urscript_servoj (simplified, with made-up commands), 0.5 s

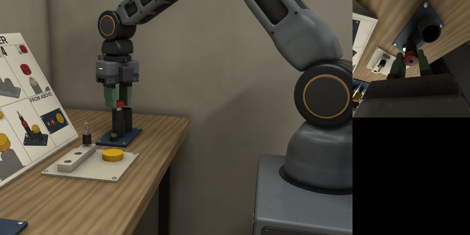R joints 20 33 88 0 59 -164, 540 -169 103, 0 1 -100, -58 -81 -1, 31. Torso joints 487. Camera 186 741 318, 21 -94 -25, -97 -22 3
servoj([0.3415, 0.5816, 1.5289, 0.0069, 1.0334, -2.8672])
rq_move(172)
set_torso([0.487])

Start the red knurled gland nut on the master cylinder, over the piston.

servoj([0.3416, 0.5920, 1.5250, 0.0071, 1.0335, -2.6493])
rq_move(254)
